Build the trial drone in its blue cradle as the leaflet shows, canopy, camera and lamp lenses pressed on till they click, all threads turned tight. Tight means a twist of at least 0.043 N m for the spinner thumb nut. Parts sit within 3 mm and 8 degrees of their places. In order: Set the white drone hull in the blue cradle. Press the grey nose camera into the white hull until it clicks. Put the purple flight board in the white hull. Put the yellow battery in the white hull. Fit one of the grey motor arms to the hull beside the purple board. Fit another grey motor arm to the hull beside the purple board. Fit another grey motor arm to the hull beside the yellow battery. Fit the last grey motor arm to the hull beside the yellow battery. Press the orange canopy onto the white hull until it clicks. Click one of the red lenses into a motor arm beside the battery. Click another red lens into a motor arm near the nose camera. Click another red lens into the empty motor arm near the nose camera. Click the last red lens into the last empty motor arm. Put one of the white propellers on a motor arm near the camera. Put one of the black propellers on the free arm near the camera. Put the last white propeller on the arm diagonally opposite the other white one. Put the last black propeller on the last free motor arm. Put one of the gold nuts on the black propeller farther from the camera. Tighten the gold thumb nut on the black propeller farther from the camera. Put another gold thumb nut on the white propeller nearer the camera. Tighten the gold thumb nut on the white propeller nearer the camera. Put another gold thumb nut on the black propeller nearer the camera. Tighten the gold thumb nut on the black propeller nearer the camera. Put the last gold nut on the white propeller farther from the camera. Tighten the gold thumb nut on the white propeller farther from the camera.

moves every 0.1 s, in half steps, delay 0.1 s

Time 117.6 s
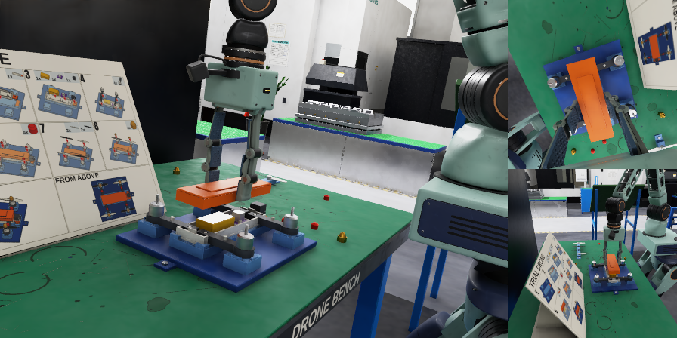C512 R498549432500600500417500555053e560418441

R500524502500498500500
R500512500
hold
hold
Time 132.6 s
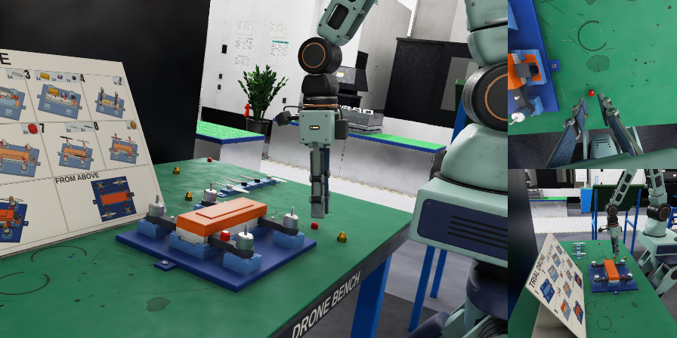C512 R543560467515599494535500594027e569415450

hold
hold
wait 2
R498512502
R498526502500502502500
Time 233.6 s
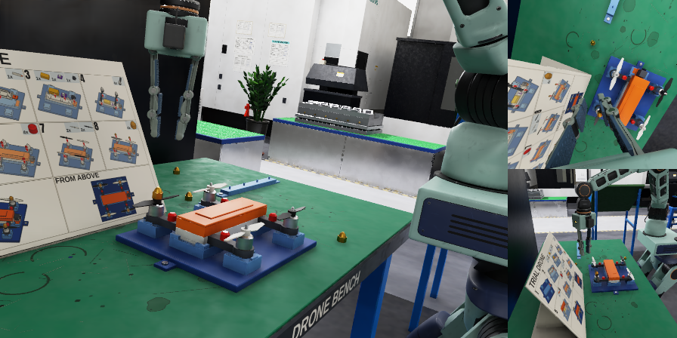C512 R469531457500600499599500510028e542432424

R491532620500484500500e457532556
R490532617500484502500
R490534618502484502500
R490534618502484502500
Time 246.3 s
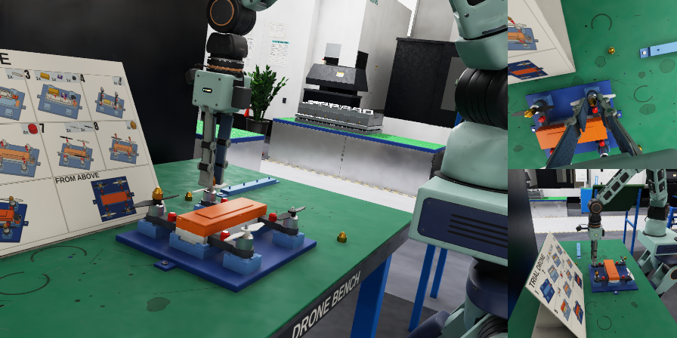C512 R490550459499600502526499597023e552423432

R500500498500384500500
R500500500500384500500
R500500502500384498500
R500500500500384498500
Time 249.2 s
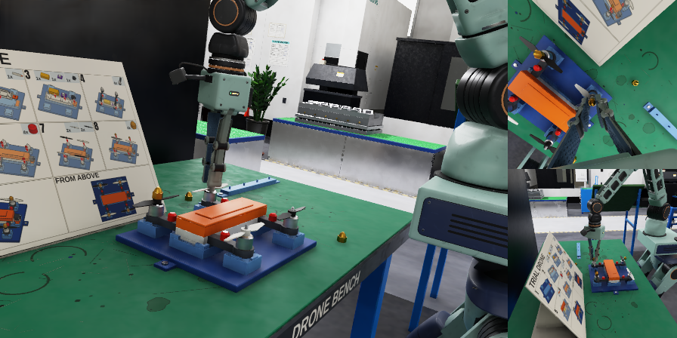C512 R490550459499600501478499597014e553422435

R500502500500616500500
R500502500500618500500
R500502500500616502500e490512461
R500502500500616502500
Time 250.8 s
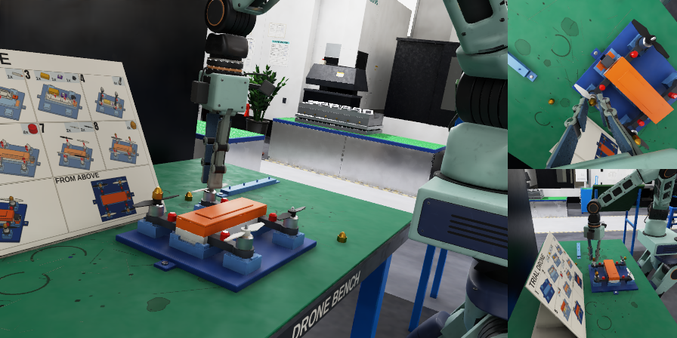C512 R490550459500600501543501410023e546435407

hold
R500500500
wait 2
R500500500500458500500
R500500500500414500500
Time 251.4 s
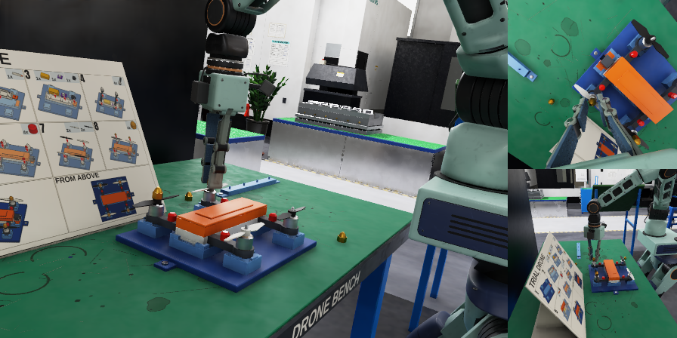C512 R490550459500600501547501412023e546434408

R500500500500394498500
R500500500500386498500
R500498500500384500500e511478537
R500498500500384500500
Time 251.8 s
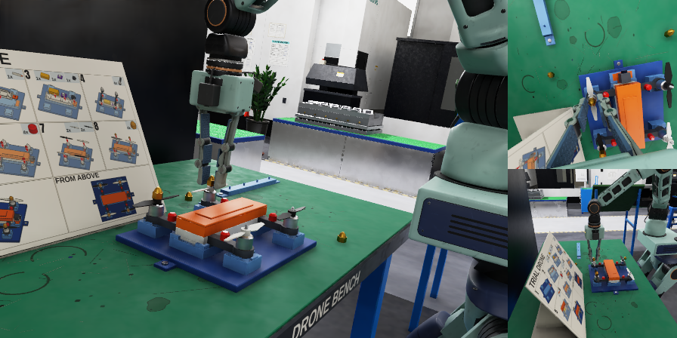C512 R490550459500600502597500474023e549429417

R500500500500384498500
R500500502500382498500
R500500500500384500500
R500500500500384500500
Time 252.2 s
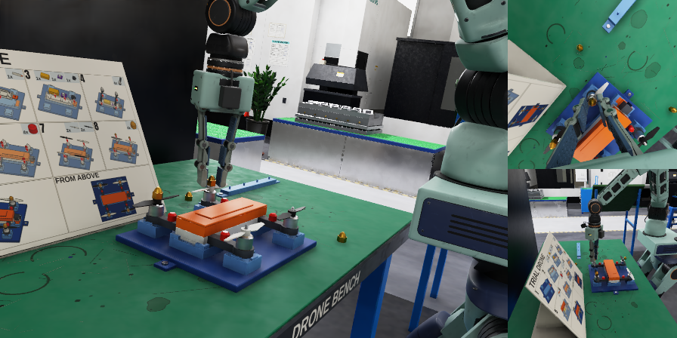C512 R490550459500600502580499560023e551425426

R500500500500384498500e506490531
R500500500500384498500
R500500500500386500500
R500500500500382500500
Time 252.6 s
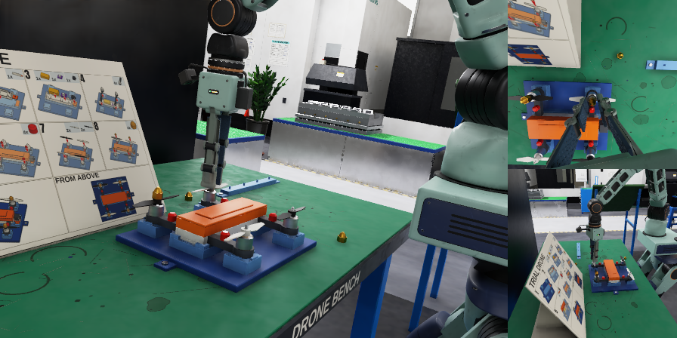C512 R490550459499600501504499600023e553423434

R500498500500382498500
R500498500500384498500e504498526
R500500500500384498500
R500500498500384500500
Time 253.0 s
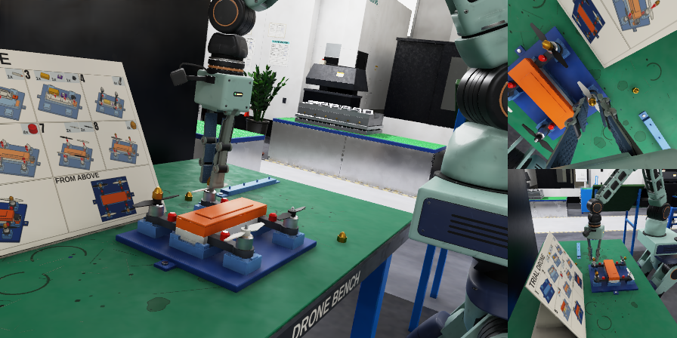C512 R490550459499600501425499566023e554422440

R500500500500382500500
R500500502500384500500
R500500500500384498500
R500500500500384498500
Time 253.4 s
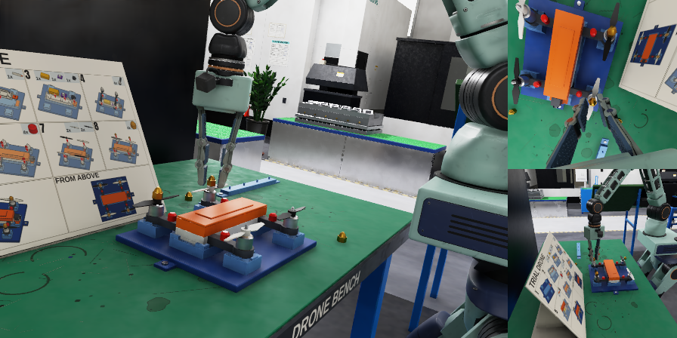C512 R490550459499600501402500483023e555422448

R500500500500390500500e503500522
R500500500500404500488
R500500500500442500500
R500500500500480500500
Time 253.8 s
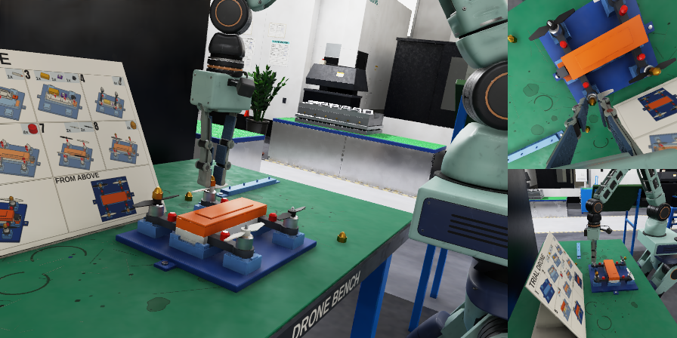C512 R490550459500600501441501419017e555422452

hold
hold
hold
R500500500500542500500
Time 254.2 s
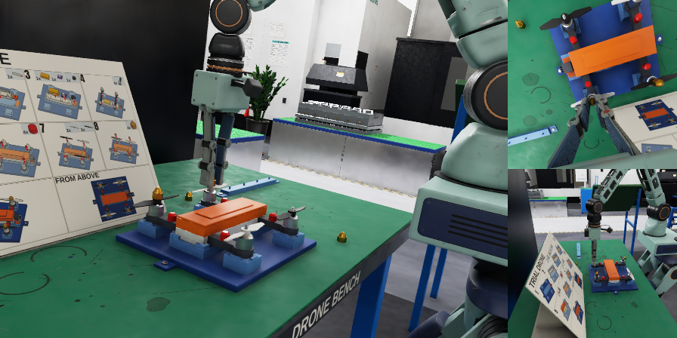C512 R490550459500600501444501417014e555422452

R500500500500586500500
R500502500500606500500
R500502500500614502500
R500502500500618502500e495500466
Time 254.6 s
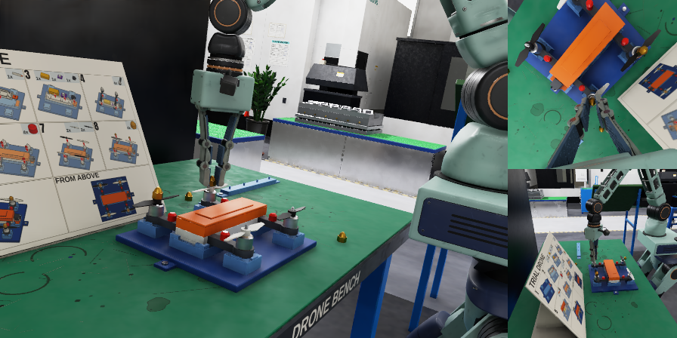C512 R490550459500600501402500479014e555421447

R500502500500616502500
R500502500500614500500
R500502500500616500500
R500502500500618500500
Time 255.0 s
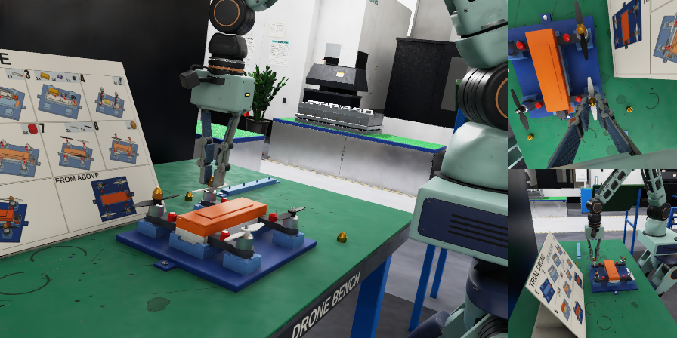C512 R490550459499600501422499562014e554422441

R500502500500618502500e493504465
R500502500500618502500
R500502500500616500500
R500502500500616500500
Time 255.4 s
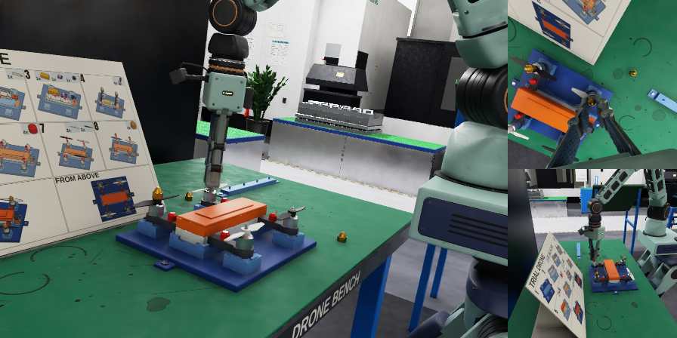C512 R490550459499600501501499600014e552423433

R500502500500616502500
R500502500500616502500e492512459
R500502500500616500500
R500502500500616500500
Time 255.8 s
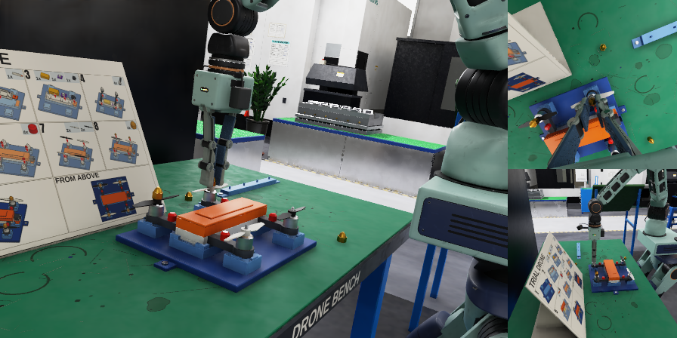C512 R490550459499600501579500562014e551425425

R500502500500614500500
R500502500500618502500
R500502500502618502500e489522453
R500502500500616500500
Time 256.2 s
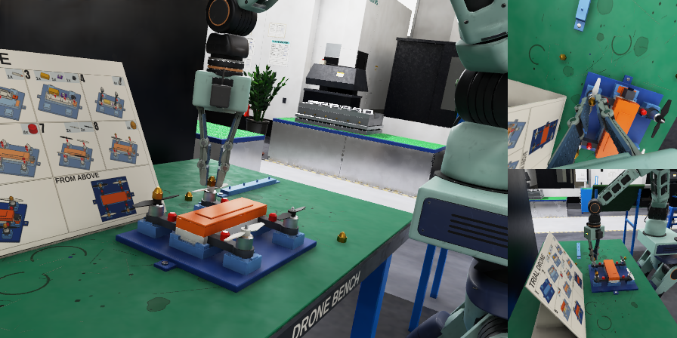C512 R490550459500600502598501478014e548429417

R500502500500616500500
R500502500500608502500e490528457
R500502498500594502510
R500502498500558500508
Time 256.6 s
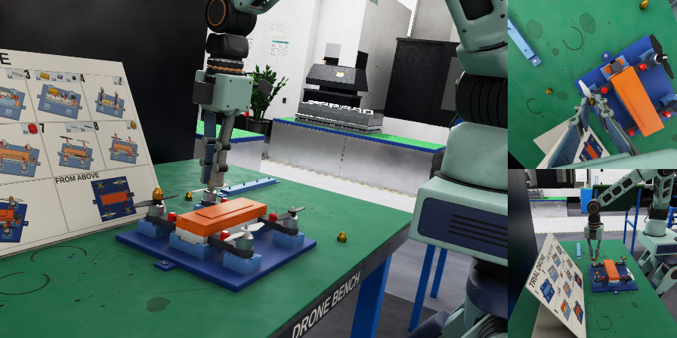C512 R490550459500600501551501414015e546435408

hold
R500500502
hold
hold
R500500500500460500500
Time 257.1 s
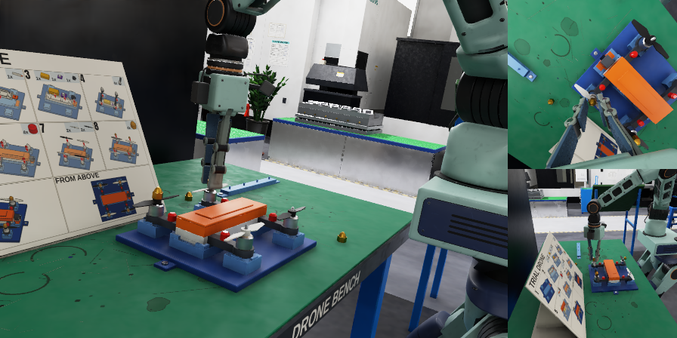C512 R490550459500600501543501410023e546435407

R500500500500418500500
R500500500500398500500
R500500500502390498500
R500498500502386498500
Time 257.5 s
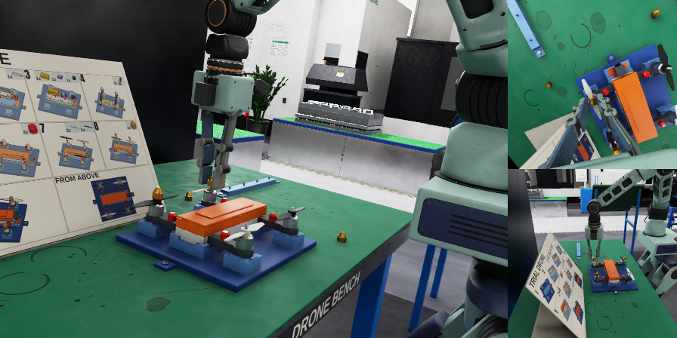C512 R490550459500600501588501452023e548430415

R500498500500390500500e509480535
R500500502498388500500
R500500500500388498500
R500500500500386498500
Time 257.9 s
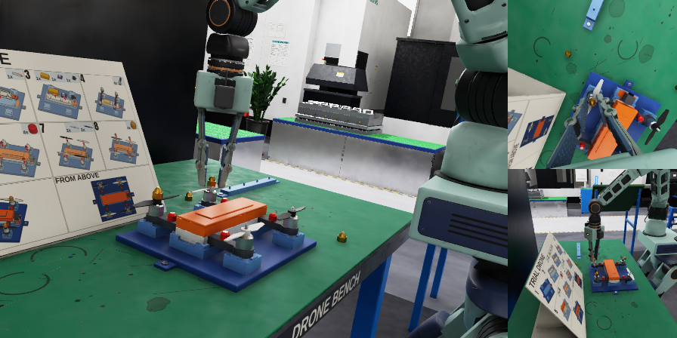C512 R490550459499600502594500535023e550426423

R500500500500388498500
R500500500500388500500
R500500500500390500500e508492529
R500498500500388498500
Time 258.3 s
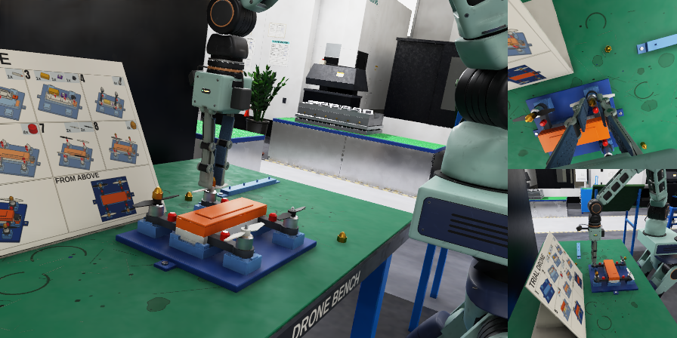C512 R490550459499600502534499594023e552423431

R500500500500388498500
R500500500500388500500
R500500500500388500500
R500500500500388498500
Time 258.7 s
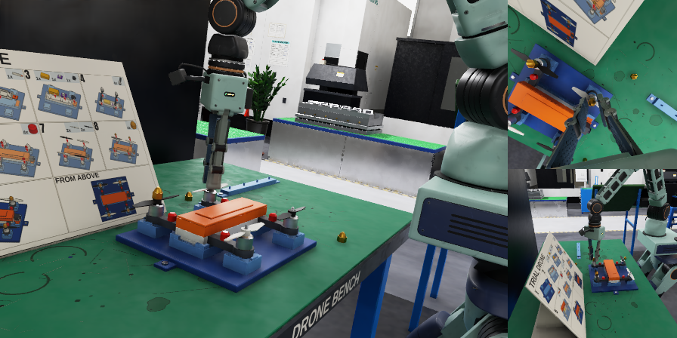C512 R490550459499600501451498587023e553422439

R498500500500388498500e501498524
R500498500500396500500
R500500498500408500488
R500500500500444500500
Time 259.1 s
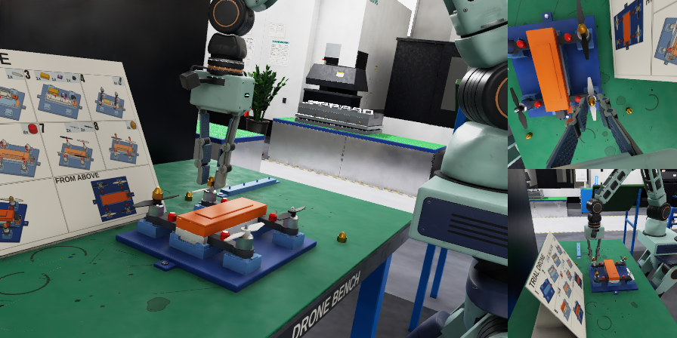C512 R490550459499600501403499523022e554421444

R500500500500482500500
hold
hold
hold
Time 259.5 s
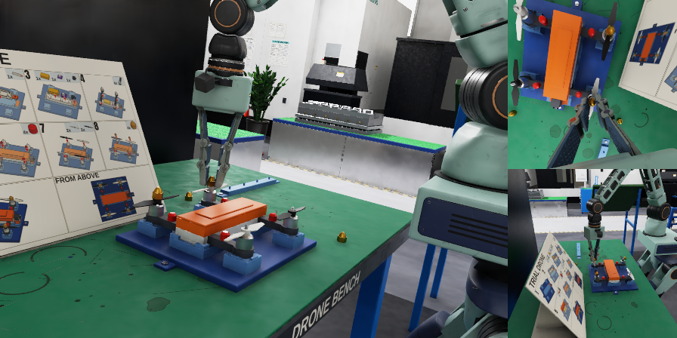C512 R490550459499600501400499507014e554421445

R500500500500542500500
R500500500500584500500
R500500500500602500500
R500502500500608500500
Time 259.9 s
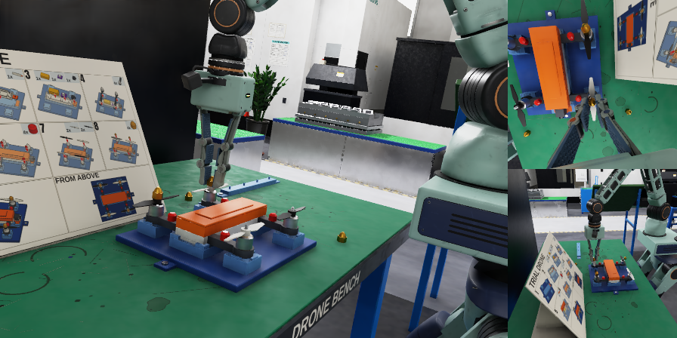C512 R490550459499600501417499555014e554422441

R500502500500610500500e493506465
R500502500500610502500
R500502500500612502500
R500502500500614500500
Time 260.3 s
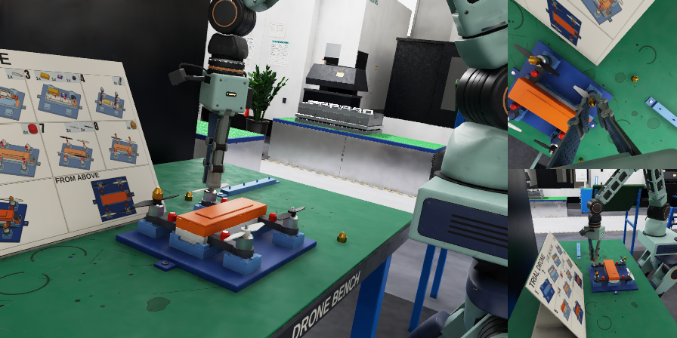C512 R490550459499600501486498599014e553423434

R500502500500614500500
R500502500500610502500e493510463
R500502500500610502500
R500502500500612500500
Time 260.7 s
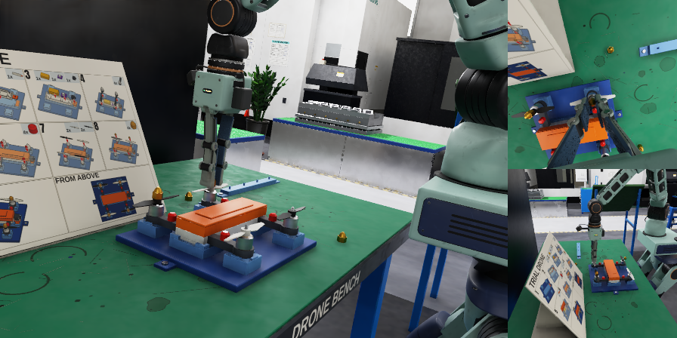C512 R490550459499600502566499575014e551425427

R500502500500612500500
R500502500500612502500e490516459
R500502500500612502500
R500502500500610500500
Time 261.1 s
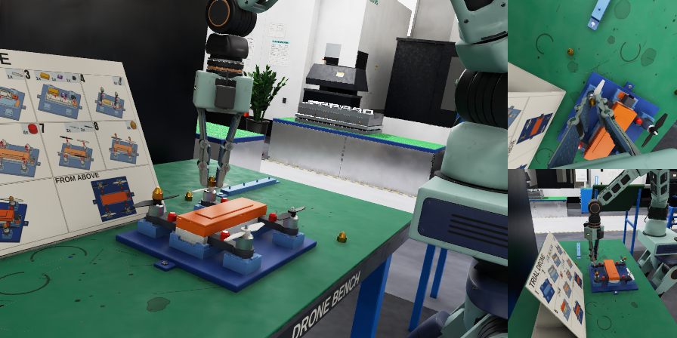C512 R490550459500600502600500499014e549428418

R500502500500612500500
R500502500502608502500
R500502498502594502500e490524461
R500502500500574500500
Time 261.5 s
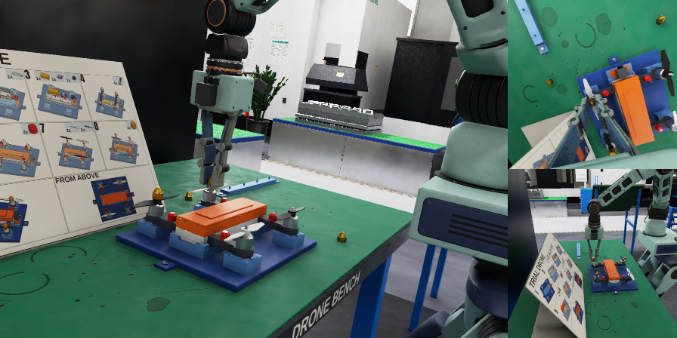C512 R490550459500600502569501428014e547433410

R500502500500552500500
R500502500500532502500
R500502500500514500500
R500502500500504500500
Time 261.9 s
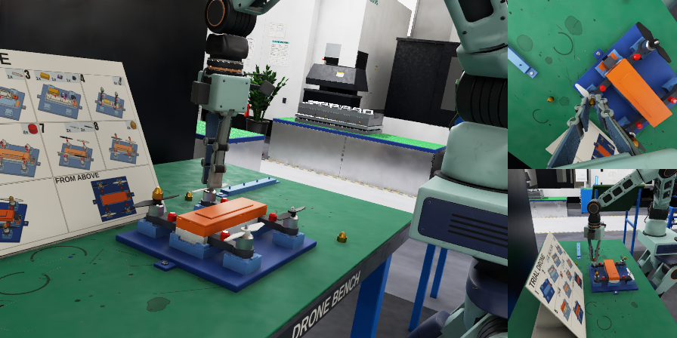C512 R490550459500600501547501412014e546435408

hold
hold
R500502500500500500510
R500502500500500500507
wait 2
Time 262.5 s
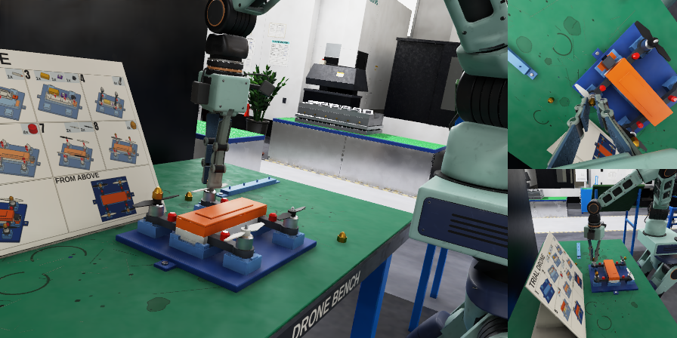C512 R490550459500600502546501411014e546435408

hold
hold
R500486500
R500462500
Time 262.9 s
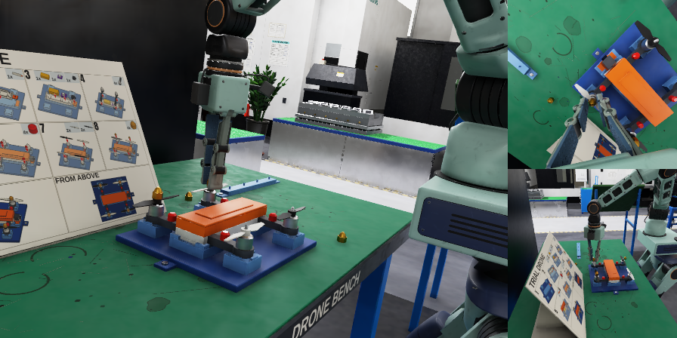C512 R490550459500600502546501411022e546434408

R498450502500496500500
R499452504500488500500e517486504
R495466511500476498506
R492484517500462498500
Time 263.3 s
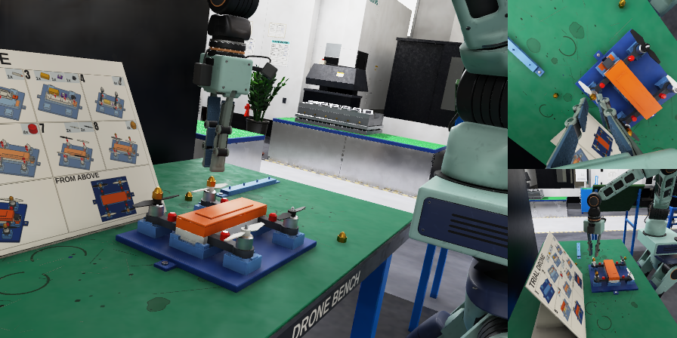C512 R490540460500600502552501415022e550431409

R489502526500448498500
R486514530500436500500
R484518532498430500500
R484518532498428500500
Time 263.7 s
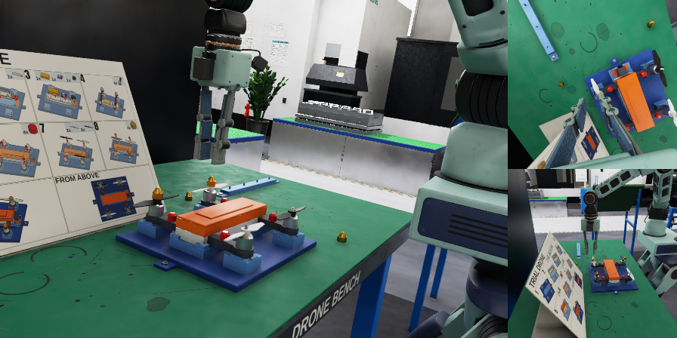C512 R487541465500600502583501444028e547430417

R486518532500430500500
R486518532500430500500
R486520532500428500500e483508537
R486520532500428500500e483508535
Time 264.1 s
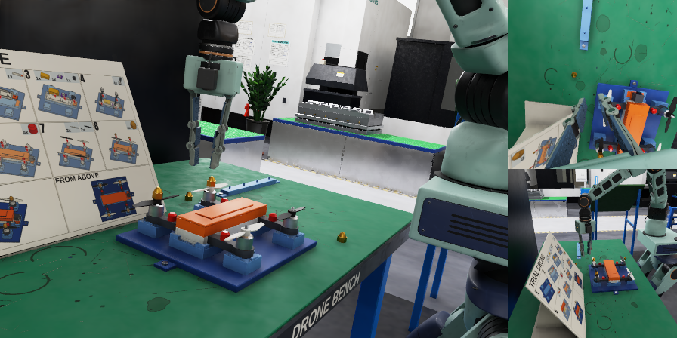C512 R484545473501600501600499496028e543431426

R486518532498430500500e485508538
R487518534498428500500e485508540
R486518532500430502500
R484518532500428502500
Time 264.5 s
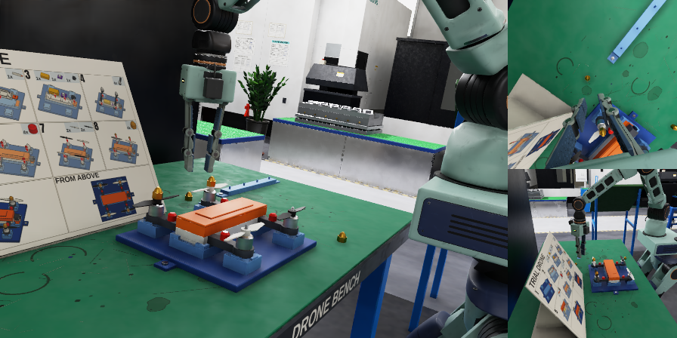C512 R481549480500600501587499549028e539433435

R486518530500434500500
R490518528500442500500
R493520519498454500500
R492522515498466502500
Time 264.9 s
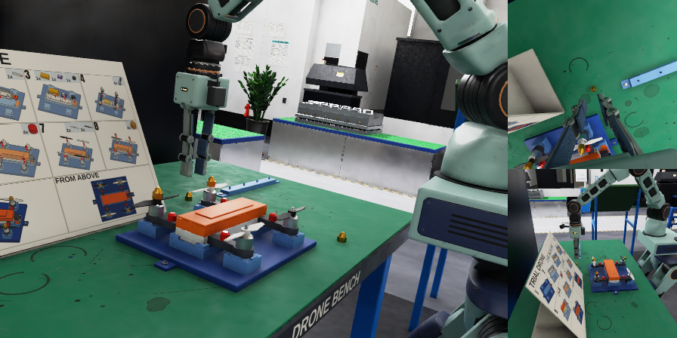C512 R478553486500600501555499584028e537436443

R495526511500478502500
R499524504
R500516500500498500500
R500506500
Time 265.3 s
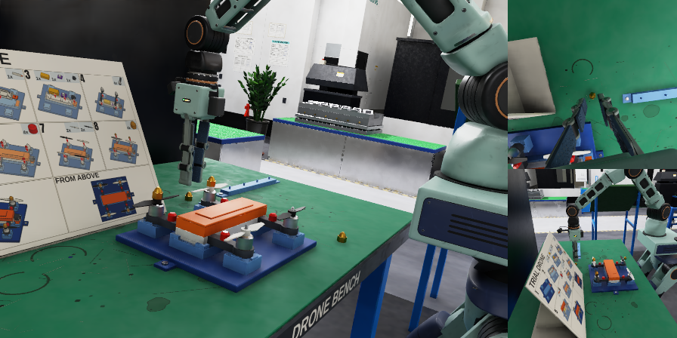C512 R477559488500600500543500590028e535438446

hold
hold
hold
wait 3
R500516500500502500500
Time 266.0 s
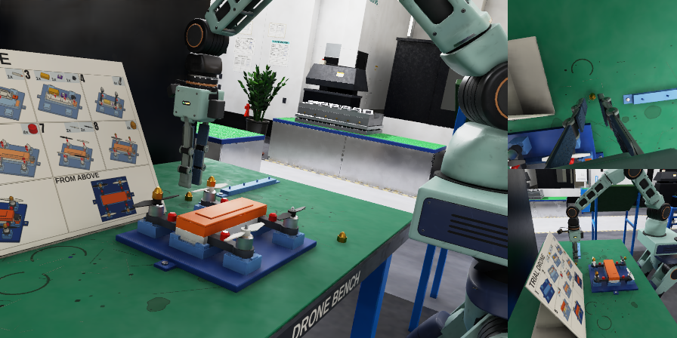C512 R477559488500600500543500590028e535438446

R498530500
R498532500
R500526500
R500520502
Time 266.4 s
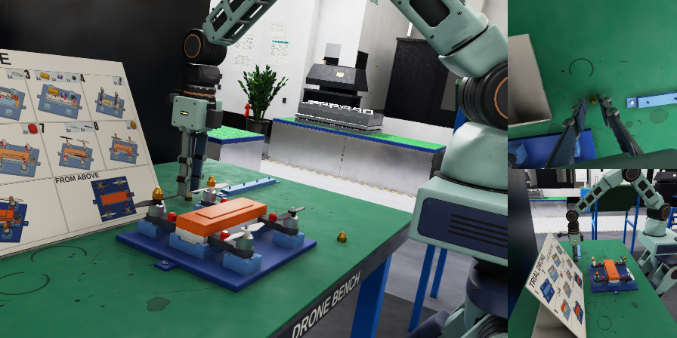C512 R477565488500600500544500590028e532441447

R500514502
hold
hold
R500500498502500500483
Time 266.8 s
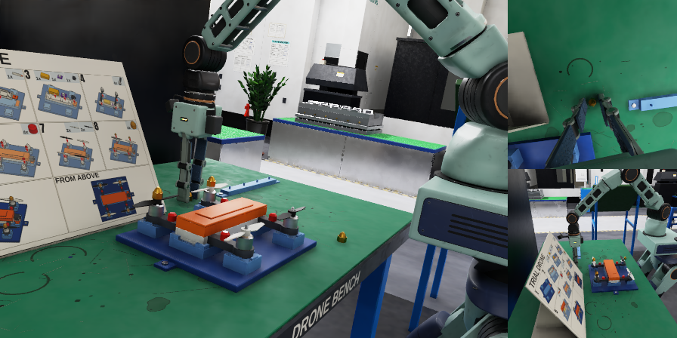C512 R477567488500600500544500590028e532442447

hold
R500500500
hold
hold
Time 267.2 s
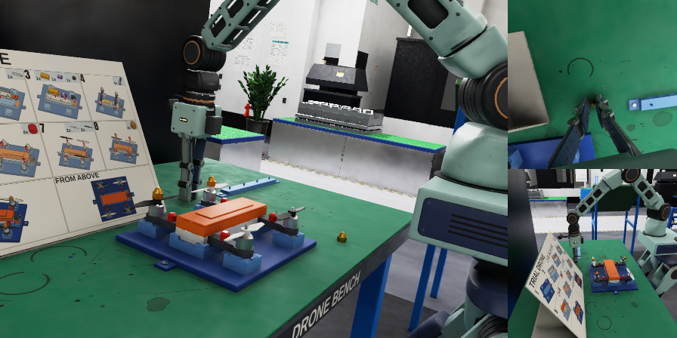C512 R477567488500600501544499590014e532442446

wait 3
R500478500
R500454500
R500440500e520474487
R500440500e520476487
